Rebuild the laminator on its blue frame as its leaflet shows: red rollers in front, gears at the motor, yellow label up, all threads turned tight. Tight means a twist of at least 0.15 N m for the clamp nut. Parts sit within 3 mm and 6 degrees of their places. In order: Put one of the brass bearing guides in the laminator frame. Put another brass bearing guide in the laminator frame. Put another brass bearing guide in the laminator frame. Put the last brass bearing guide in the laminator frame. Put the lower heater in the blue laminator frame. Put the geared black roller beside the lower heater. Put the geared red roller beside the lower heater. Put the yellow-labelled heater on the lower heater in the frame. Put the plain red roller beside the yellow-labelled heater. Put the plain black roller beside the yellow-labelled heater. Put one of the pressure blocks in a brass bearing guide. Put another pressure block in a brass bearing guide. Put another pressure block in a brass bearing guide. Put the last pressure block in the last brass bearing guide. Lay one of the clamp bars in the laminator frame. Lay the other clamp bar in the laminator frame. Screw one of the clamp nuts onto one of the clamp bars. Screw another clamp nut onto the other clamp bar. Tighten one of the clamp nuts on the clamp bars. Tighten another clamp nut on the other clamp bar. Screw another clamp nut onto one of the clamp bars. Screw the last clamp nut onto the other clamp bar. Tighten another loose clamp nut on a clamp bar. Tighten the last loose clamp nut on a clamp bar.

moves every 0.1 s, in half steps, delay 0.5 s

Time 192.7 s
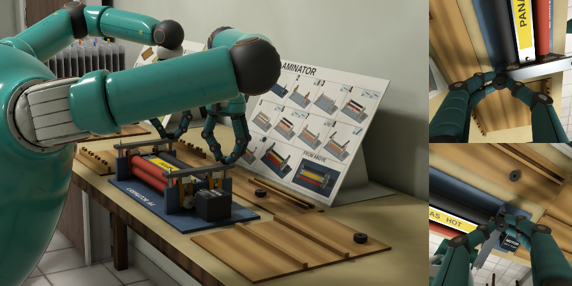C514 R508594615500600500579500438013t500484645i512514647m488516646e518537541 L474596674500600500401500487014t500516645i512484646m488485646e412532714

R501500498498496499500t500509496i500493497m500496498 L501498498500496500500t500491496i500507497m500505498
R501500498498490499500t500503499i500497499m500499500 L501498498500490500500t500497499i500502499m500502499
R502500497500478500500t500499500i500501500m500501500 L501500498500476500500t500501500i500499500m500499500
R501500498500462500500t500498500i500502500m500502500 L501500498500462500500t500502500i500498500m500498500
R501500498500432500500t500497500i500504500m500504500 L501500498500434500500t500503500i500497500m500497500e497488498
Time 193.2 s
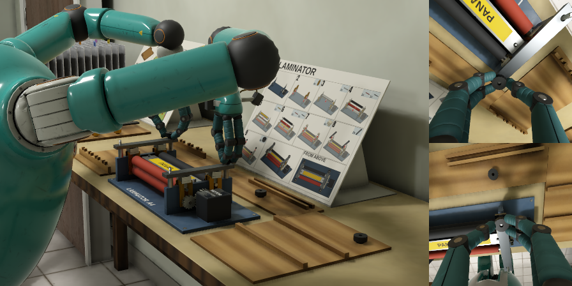C514 R508594615500600501541501409014t500484645i512514646m488515646e517535541 L474596674500600500406500534014t500516645i512484647m488485646e412533714

R499502497500406500500t500497500i500505500m500505500 L501500498500408500500t500503500i500496500m500496500
R499500497500394500500t500495499i500506500m500506500 L501498498500396500500t500506499i500495500m500495500
R500500500500392500500i500505500m500504500e501504503 L501500498500394500500
R500500500498390499500 L501500498500394500500t500503500m500497500
R498498499500390500500t500499500 L500500500500392500500e499484494
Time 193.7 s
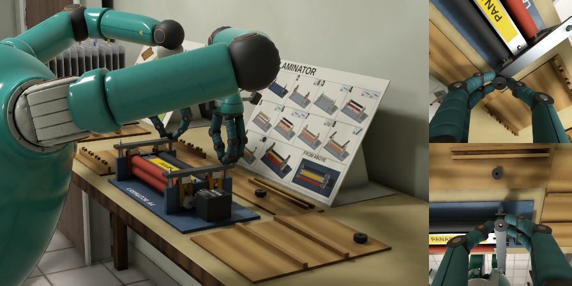C514 R508593615501600500561500421018t500481646i512516647m488517646e517536541 L474596674500600500401500511019t500519646i512482647m488483646e412532714

R498500499500392500500 L500500500502394501500
R501500498500392500500 L501500498502394501500
R501500498500392500500 L501500498500394500500e499484494
R500500500500392500500t500501500 L502500501501392498500
R500500500498392499500e503506502 L502498501501394498500
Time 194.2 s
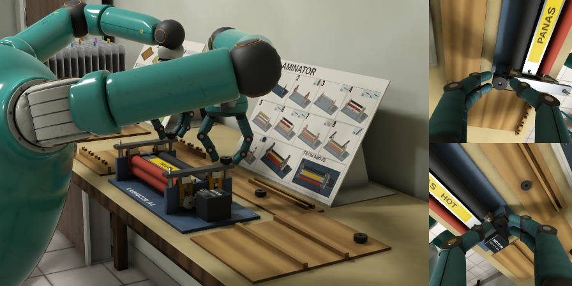C514 R508594614500600500600500509030t500475645i512522647m488523646e518539540 L475596673500600499435499424030t500525645i512477647m488478646e412529713

R503500499498390499500 L500500500500394500500
R503500499500390500500 L502500501500394500500
R502502501500392500500e502508501 L502500501500394500500e500484493
R502500501500392500500 L500500500500394500500
R502498501500392500500 L499498502500394500500
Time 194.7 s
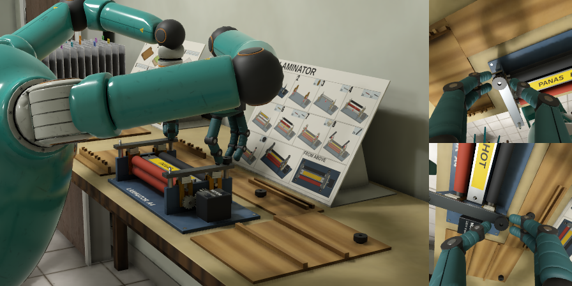C514 R508593614500600501554499584030t500475645i512523647m488523646e519542540 L475596673500600500519500402030t500525646i512477647m488477646e412526711

R502500501500392500500 L501500503502394501500
R502500501500392500500e501504503 L501500503502392501500e501482491
R500500500498392499500 L500500500500394500500
R499500502501392498500 L500498500500394500500
R499502502500390500500 L499500502500394500500e498484492
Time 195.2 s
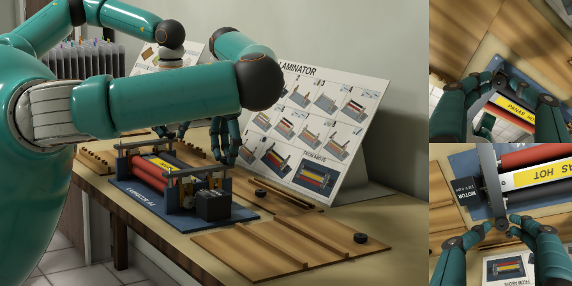C514 R509593614500600500448500585029t500476645i512523647m488523646e519545541 L475596673501600500596499472030t500525646i512477647m488477646e411522710

R499500502500390500500 L499500502500394500500
R499498502500392500500e501504503 L497500501500394500500
R499500502498392499500 L500500500500394500500
R499500502498392499500 L498500499500394500500e498478487
R499500502500392500500 L497500501500394500500
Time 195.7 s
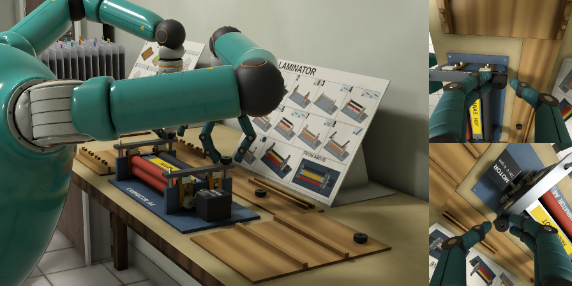C514 R509594614500600501401500510029t500476645i512523647m488523646e519546541 L475596674500600500581500558030t500525646i512477647m488477646e412519708

R500500500500392500500e500502500 L498498499502394501500
R498500499500398500500 L498500499502400501500
R499500502500436500500 L500500500500438500500
R499502502500478500500
L502500501500496500500
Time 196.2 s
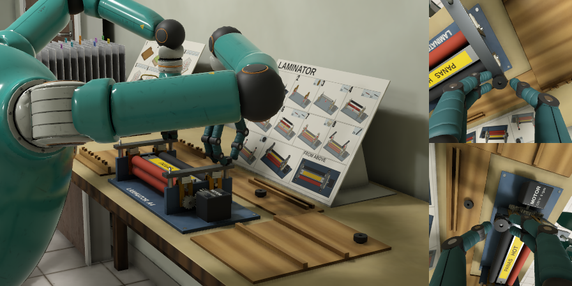C514 R509594615500600500439500420029t500476645i512523647m488523646e520549542 L475596674500600499495501600030t500525646i512477647m488477646e411515706

hold
L500500500
Rt500503500i500496500m500497500 L499500502500502500500t500495500i500504500m500504500
R500500500500502500500t500510500i500495500m500490500 L499500502500504500500i500505500m500510500
R500500500500506500500t500507500i500495500 L500500500500508500500t500494500i500505500m500504500
